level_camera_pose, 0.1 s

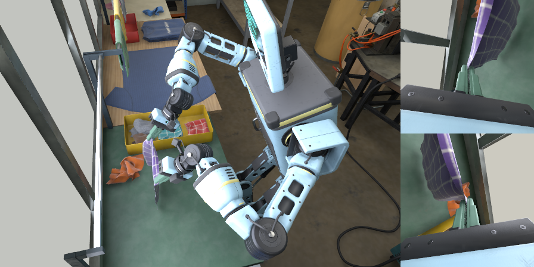R -188 826 706, -61 73 -31, -72 -67 -17, 2. L -136 829 511, -68 73 -1, 72 67 17, 2. Base. Camera 1086, 1 75 66, 100 -2 0
R453707427439573469428433483002 L466707378432573499572567517002 B500500500

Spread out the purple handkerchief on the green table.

R458711428441575471426435482005 L471712379434576499574565518004
